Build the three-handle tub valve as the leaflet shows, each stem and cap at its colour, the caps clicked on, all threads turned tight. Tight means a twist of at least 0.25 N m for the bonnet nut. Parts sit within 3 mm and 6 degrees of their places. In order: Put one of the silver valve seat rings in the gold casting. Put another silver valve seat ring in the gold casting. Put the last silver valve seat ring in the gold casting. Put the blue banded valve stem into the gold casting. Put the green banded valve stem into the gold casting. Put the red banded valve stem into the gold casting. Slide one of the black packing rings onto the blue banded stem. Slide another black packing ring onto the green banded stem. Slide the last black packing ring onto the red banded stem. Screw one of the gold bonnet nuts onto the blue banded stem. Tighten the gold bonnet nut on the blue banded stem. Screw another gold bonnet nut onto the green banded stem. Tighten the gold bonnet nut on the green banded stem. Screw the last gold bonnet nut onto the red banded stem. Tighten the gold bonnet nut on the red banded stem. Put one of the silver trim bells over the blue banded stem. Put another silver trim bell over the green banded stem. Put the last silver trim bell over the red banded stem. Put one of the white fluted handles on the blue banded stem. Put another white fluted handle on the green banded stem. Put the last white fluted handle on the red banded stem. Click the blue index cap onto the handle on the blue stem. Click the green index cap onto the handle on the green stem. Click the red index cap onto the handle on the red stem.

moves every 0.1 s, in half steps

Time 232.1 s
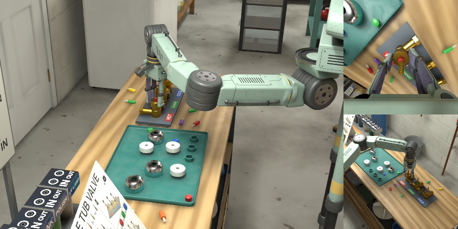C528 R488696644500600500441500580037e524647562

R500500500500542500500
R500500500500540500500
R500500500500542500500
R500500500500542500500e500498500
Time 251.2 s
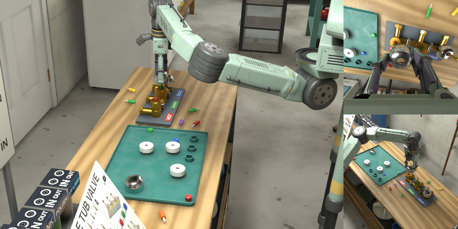C528 R492673652501600499500501600056e527628568

R504502599e485500587
R503502585e489502576
R503506563e494504552
R501512536
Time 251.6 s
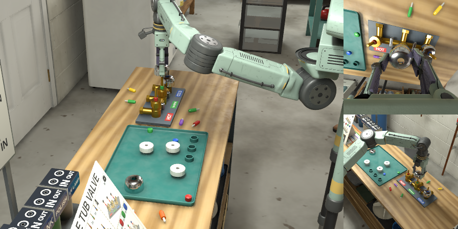C528 R493674668500600500500500600056e525628584

R501510514
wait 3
R500500500
hold
hold
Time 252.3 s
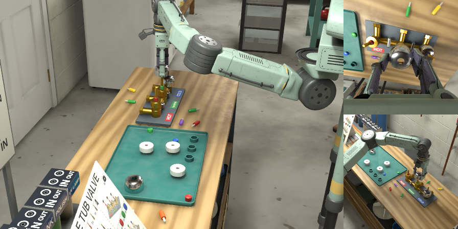C528 R493675669500600500500500600056e524629585

R500516500
R500534500
R500550500
R500554500e494522493
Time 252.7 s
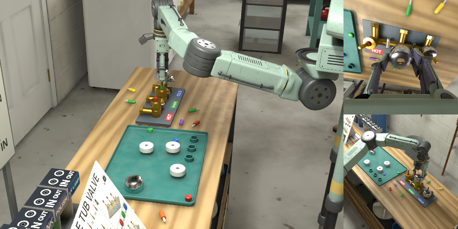C528 R493681669500600500500500600056e523632585

R500556500e495520495
R500552500
R500546500
R500538500
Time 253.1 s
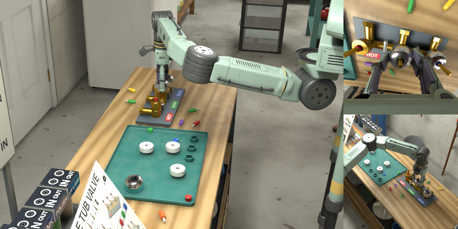C528 R493692669500600500500500600056e522637584

R500530500
R500522500
R500512500
hold
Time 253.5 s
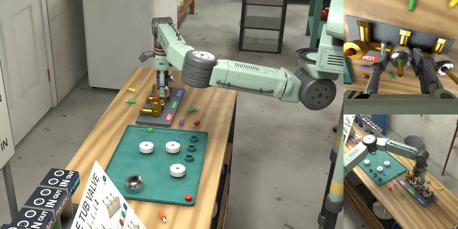C528 R493697669500600500500500600056e522640583

hold
R500500500500500500512
hold
hold
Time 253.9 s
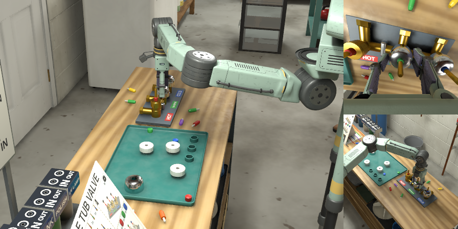C528 R493697669500600500500500600063e522640583

hold
hold
hold
R500478500500500500503
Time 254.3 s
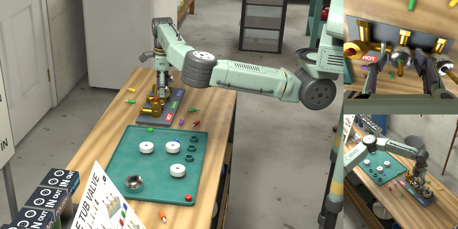C528 R493697669500600500500500600068e522640583

R500450500e505470505
R500420500e509456506
R500402498e512450510
R500410488500498500500e512456500
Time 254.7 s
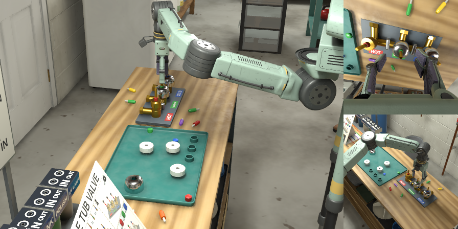C528 R493680669500600500500500600071e523632584

R496428470500496500500
R492460438500492500500
R488482409500490500500e513490424
R486500389498490498500e518496409
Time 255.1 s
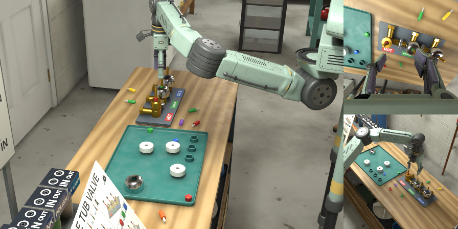C528 R492672657499600500495500600071e526627575

R485502387500490498500e522500408
R483502387500490498500e526504409
R483502385500488500500e529506412
R484504383498488500500e534508416
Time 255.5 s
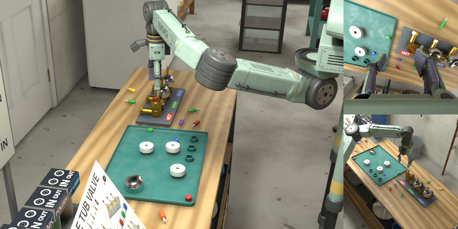C528 R488673630499600501486499599071e531628555

R484508383498490498500e537508421
R485512385498490498500e540510425
R484516389500490500500e539514431
R484522389500490500500e541518432
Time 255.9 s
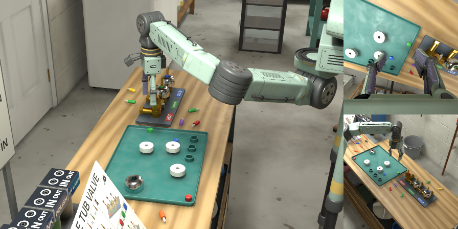C528 R485675606500600500479499598071e540630539

R486524389500490498500e543518438
R486524391498488498500e542518445
R486526389498488500500e539518451
R486528389498490500500e541518453
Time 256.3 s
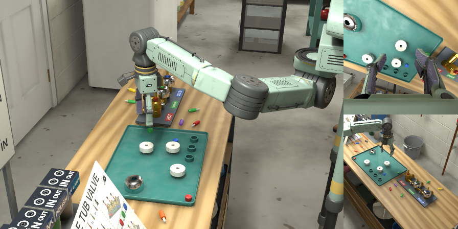C528 R482681583500600500471500596071e549635526

R484526391500490500500e539516460
R484526389500490500500e539518461
R485526387498490500500e536518466
R486526389498490500500e533518471
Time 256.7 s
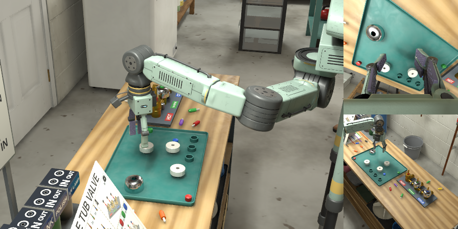C528 R479686559500600500465500594071e557638518

R486528391500488500500e528518476
R485530397e521516482
R488534409498496500500
R492538442498498500500
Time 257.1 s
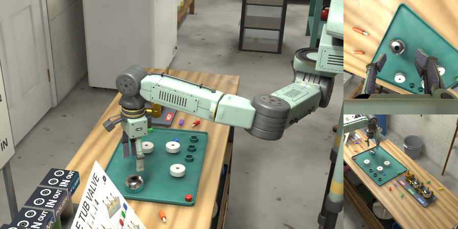C528 R476692541500600500460500592071e561642514

R496538472
R496524493
hold
hold
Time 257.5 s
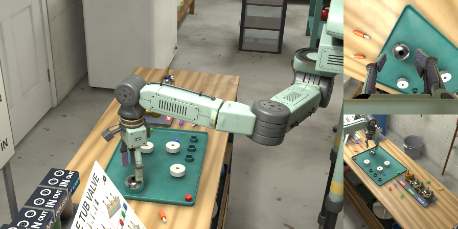C528 R475697537500600500460500591071e562646513

R500498502
hold
hold
hold
R500516500
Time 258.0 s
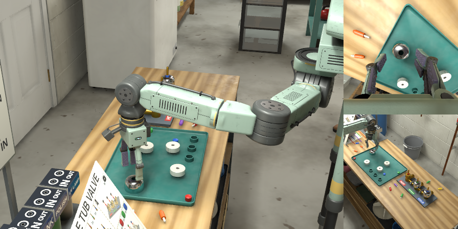C528 R475697537500600500460500591071e562645513

R500532500
R500544500e502516498
R500544500
R500536500
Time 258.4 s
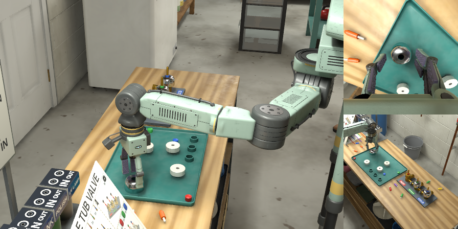C528 R475704537500600500460500591071e562649513

R500526500
R500514500
hold
hold
R500500500500500500477
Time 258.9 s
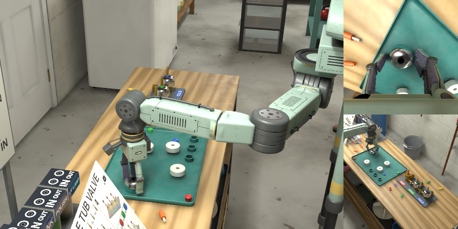C528 R475709537500600500460500591071e562651513

hold
hold
hold
hold
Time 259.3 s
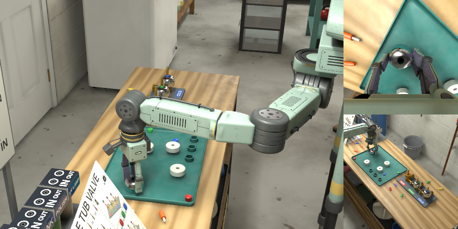C528 R475709537500600500460500591057e562651513

hold
hold
hold
hold
hold
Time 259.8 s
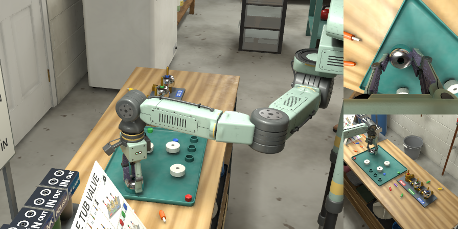C528 R475709537500600500460500591056e562651513

R500478500
R500452502
R502426512e501462504
R503418526e496454509
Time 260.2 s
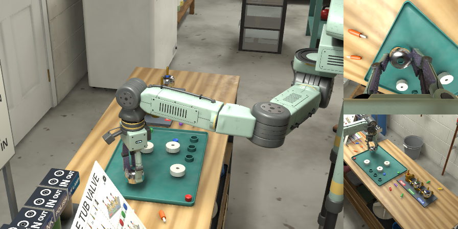C528 R476698539500600500459500591056e562647513

R505426556e489458515
R509448586e483472518
R512458602e480474520
R514462607e473474526
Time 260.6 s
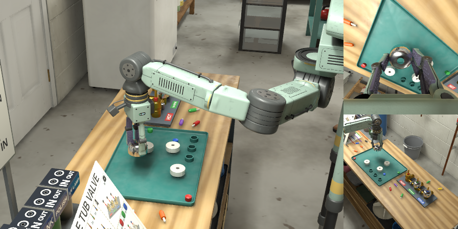C528 R478686556500600499460500591056e559640516

R512462608e469474531
R511464606e468478533
R514464607e465478538
R514464609e464476542
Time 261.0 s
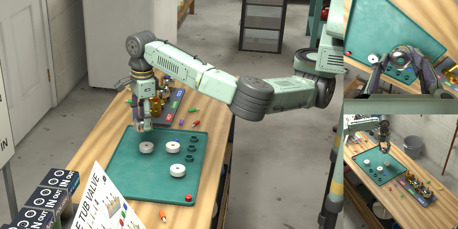C528 R480679579500600500460500591056e552634524

R512468610e459476549
R512474612e459480551
R512480612e460482555
R514486609e461486557
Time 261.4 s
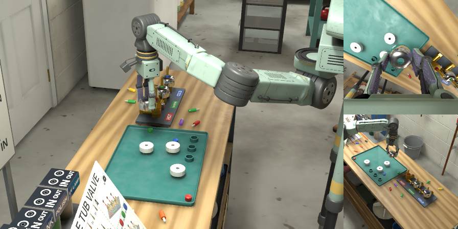C528 R483674602500600499460501591056e543630535

R514492611e460488563
R513498614e461490567
R513500614e461492571
R512502612e464494575
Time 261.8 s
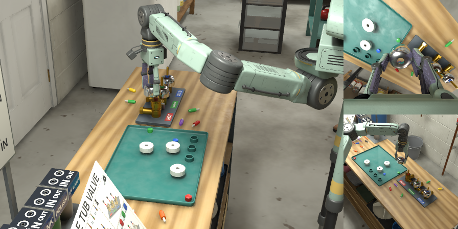C528 R486673626501600499460501591056e535627549

R513502604e468496574
R511502596e473498569
R507506566
R504510540
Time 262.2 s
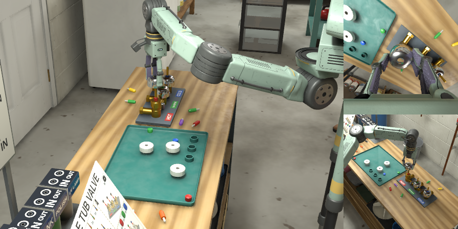C528 R488674642500600499460501591056e529627563

R501510516
hold
hold
hold
hold
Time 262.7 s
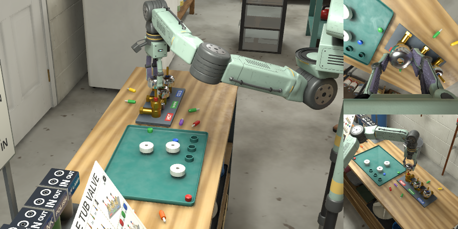C528 R488675644500600500460500591056e528628564

R500516502
R500534502
R500548502e496520493
R500552500e496520493
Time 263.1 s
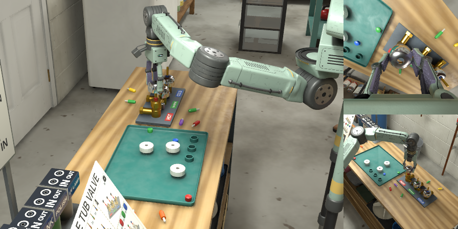C528 R488681644500600500460500591056e527630564

R502554500e496522493
R500554498e496522493
R500546500
R500538500
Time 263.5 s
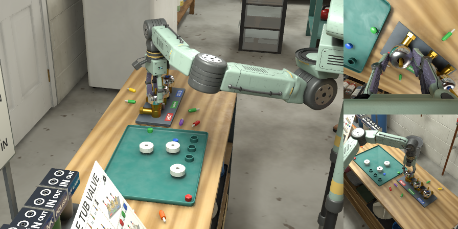C528 R488691644500600500459500591056e526635563

R500528500
R500522500
R500512500
hold
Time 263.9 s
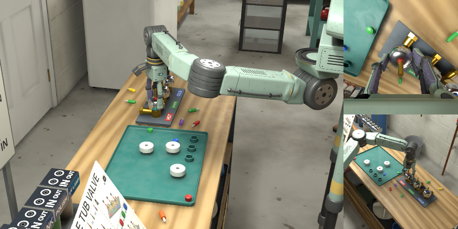C528 R488697644500600500460500591056e526638562

hold
R500502500500500500512
hold
hold
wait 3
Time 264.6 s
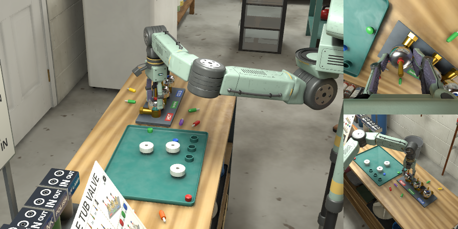C528 R488697644500600500460500591059e526638562

hold
hold
hold
hold
R500478500500500500491
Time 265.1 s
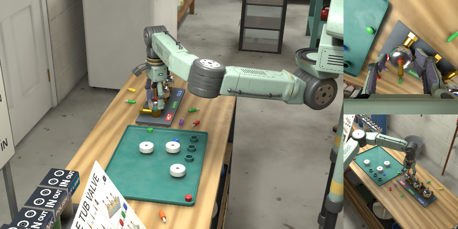C528 R488697644500600500460500591068e526638562

R500454500
R500428500e507462507
R500414500e511454506
R503412493500498500500e513456503
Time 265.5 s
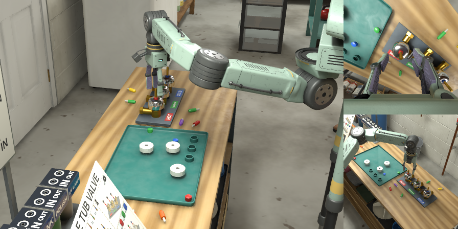C528 R488681644500600500460500591059e527631563

R507422482e515464493
R513452454500496500500e521476463
R518478427500494500500e528488435
R524496405500492500500e536500415
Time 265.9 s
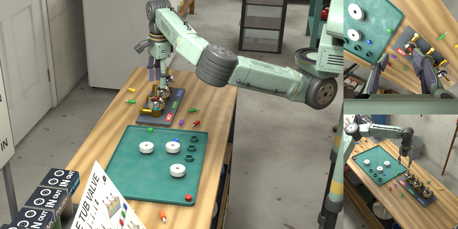C528 R491672635500600500457500590059e532626556

R525508401500492500500e543504412
R526520399500494498500e548510413
R526528399500494498500e550518414
R525540403498492498500e550522423
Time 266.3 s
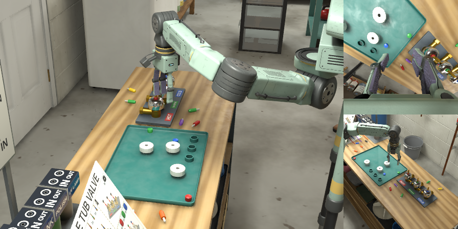C528 R496676615499600501453499588059e542628537

R524550407498492498500e551526428
R523554412500492498500e554530432
R523558414500494498500
R521560422500494500500
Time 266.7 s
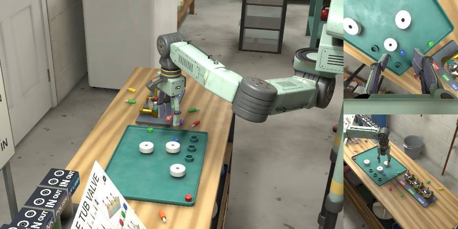C528 R502688593500600500447500585059e553634522

R518558437
R510550461e527524474
R505538483
R501522496
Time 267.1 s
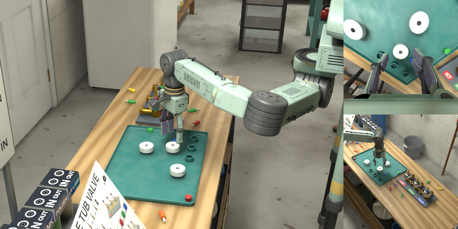C528 R504698586500600500446499584059e560640515

hold
R500500500500498500500
hold
hold
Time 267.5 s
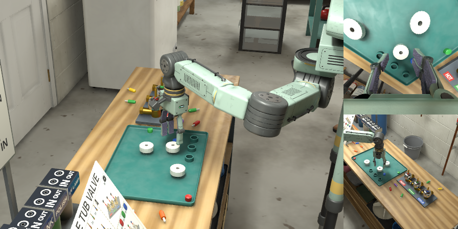C528 R504698586500600500446499584059e560641515

R500520500
R498540500
R498544500
R500534500e498508500
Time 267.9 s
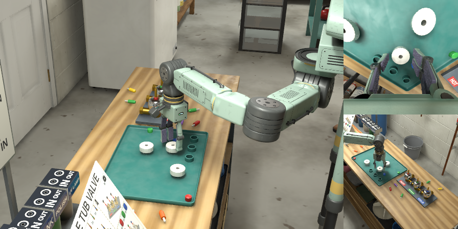C528 R503705586500600500446500584059e559644515

R500520500e500500500
Re500500500
R500500500500500500500
R500498500500500500479
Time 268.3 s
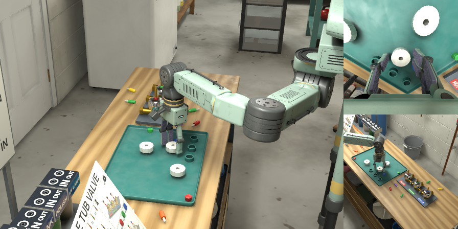C528 R503707586500600500446500584059e559645515

hold
hold
hold
hold
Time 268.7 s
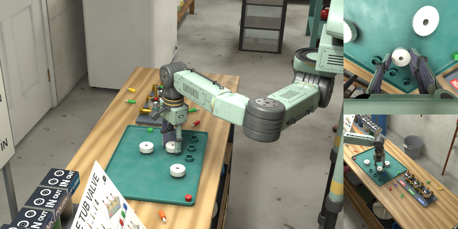C528 R503707586500600500446500584044e559645515

hold
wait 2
R500500500500500500492
hold
hold
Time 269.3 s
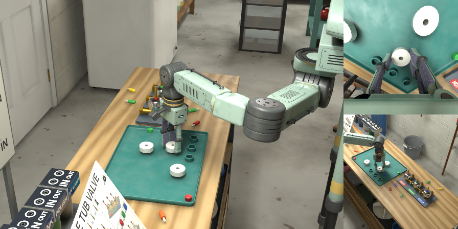C528 R503707586500600500446500584043e559645515

hold
hold
R500478500
R500454502
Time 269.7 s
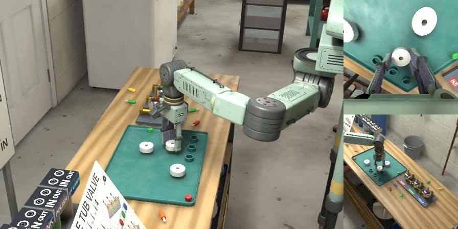C528 R503704586500600500446499584043e559644515

R500430518
R498418539e475454529
R497422566e460448545
R495432587
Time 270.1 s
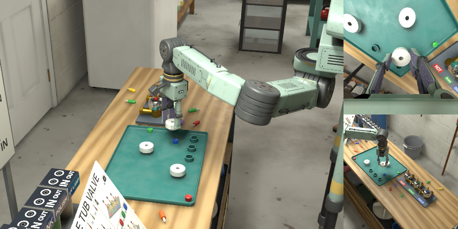C528 R503688596500600500446500584043e555635520

R495442595
R494442599e443464573
R496446601500500500500e448460578
R496454603e451464581
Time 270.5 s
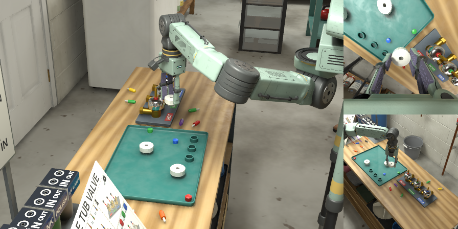C528 R502676617500600499446501584043e543628535

R495464605e454472585
R493474607e457480588
R496484609e459486592
R496490611e462492595
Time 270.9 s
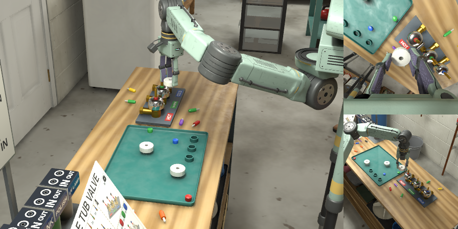C528 R501672640501600499446501584043e534623554

R494496611e467496597
R494502613e471500600
R494504611e478502602
R494502611e483504606
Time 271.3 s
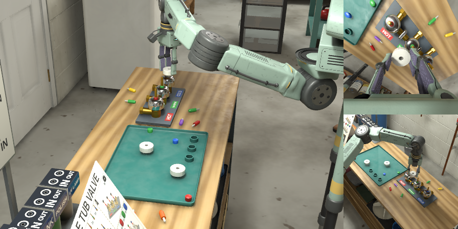C528 R500672661501600499446501584043e528623576

R494502611e489506608
R494502613e496508611
R494504603e503512604
R494504591e508512592
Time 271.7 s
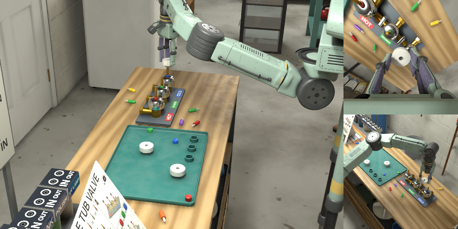C528 R499672686501600499446501584043e527624599

R495508566e508512568
R495512538e505508536
R497510517
hold
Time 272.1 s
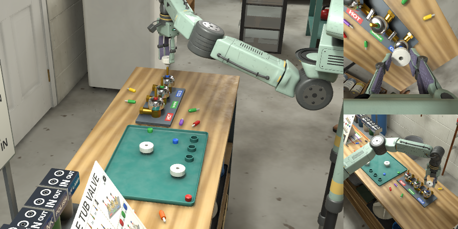C528 R498674694500600500446500584043e528626610

hold
hold
hold
R498510498
R498520498
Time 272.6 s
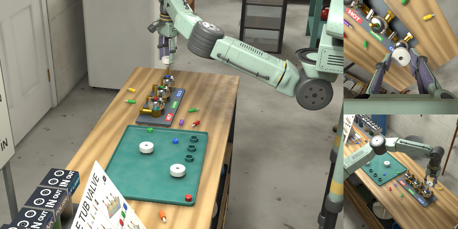C528 R498674694500600500446500584043e528626609

R500526498
R500526500
R500530500
R500536500
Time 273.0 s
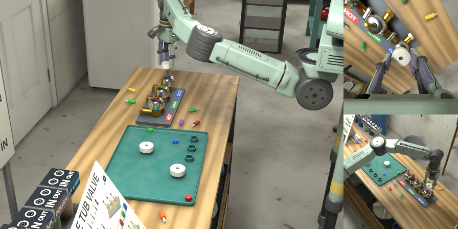C528 R498680694500600500446500584043e526629609

R500532500
R500522500
R500510500
R500504500
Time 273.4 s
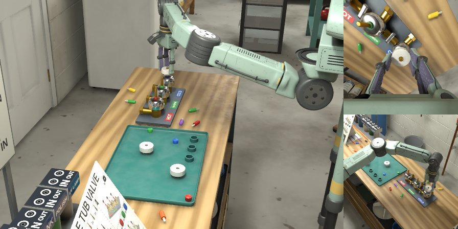C528 R498685694500600500446500584043e526632608

hold
hold
R500500500500500500510
hold
